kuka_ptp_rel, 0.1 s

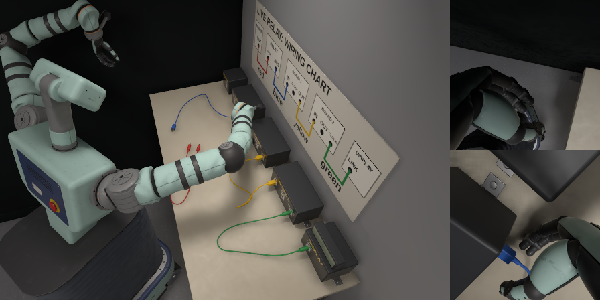R joints 103 64 -95 76 -68 45 -37, 722 -189 53, 65 71 -27, -23 -15 -96, 46, tips 12 10 104, 18 68 105, 4 69 105. L joints 146 89 -102 101 -100 122 -68, 503 271 271, 27 -59 -76, 28 -71 65, 24, tips 13 -21 105, 18 -58 105, 3 -58 106. Torso joints 122. Base. Camera -56 -716 926, 51 39 -76, 60 -80 -1

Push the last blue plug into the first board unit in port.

R: PTP_REL {A1 2.64, A2 1.62, A3 -1.04, A4 3.81, A5 -1.68, A6 0.44, A7 4.39}
L: PTP_REL {A1 -0.04, A2 -0.06, A3 -0.01, A4 -0.06, A5 0.01, A6 -0.03, A7 -0.01}
